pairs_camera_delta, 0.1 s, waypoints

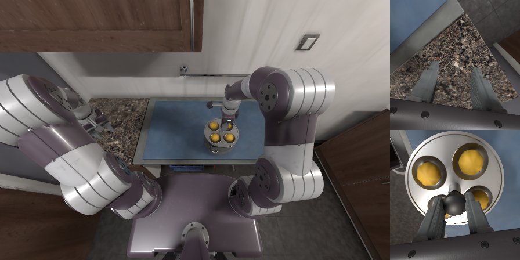R 152 -26 685, 0 53 85, 6 -84 53, 33. L -426 11 617, -5 48 88, -75 56 -36, 50. Base. Head 0 57. Camera 1660, 0 -54 -84

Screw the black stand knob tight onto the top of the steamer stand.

R: position x=-1 y=+4 z=+4 rotation rx=-0.1 ry=+1.1 rz=+2.3 grip=-33 | L: position x=+0 y=-1 z=+0 rotation rx=+0.0 ry=+0.0 rz=+0.0 | base forward=+0 left=+0 turn_left=+0.0 | head pan=+0.2 tilt=+0.0
